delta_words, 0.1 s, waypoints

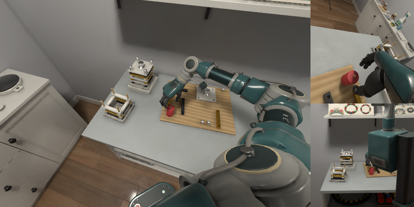R 84 557 411, 1 100 -1, -89 0 -45, 56, tips 15 11 125, 24 82 126, 6 82 125, -9 41 66, -22 39 59. Base. Head -26 54. Camera 673, 0 81 59, 100 0 0

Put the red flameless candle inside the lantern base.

R down 28 near 6 tipaway 0 close 1t500500500i499501500m499500500r500500500l500500500 B500500500 E501500
